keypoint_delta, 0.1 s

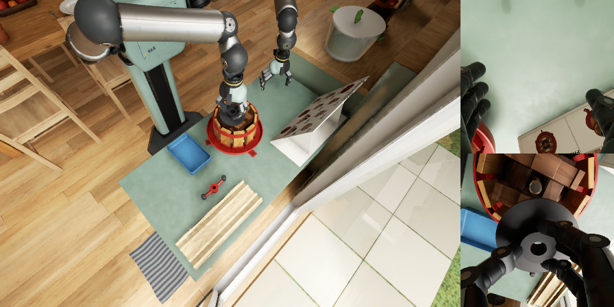R 19 639 504, 0 100 0, 96 0 -27, 32, tips 0 -24 144, 23 9 146, 0 26 147, -23 10 146. L 237 779 787, 0 100 0, 100 0 7, 108, tips 0 64 145, 23 -62 146, 0 -62 147, -23 -62 147. Base. Camera 912, 2 89 45, 100 -2 0

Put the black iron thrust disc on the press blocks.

R501499505515499496487499503t500524490i500486494m500483495r500492497 L500500500495500500504500500t500500500i500500500m500500500r500500500 B500500500
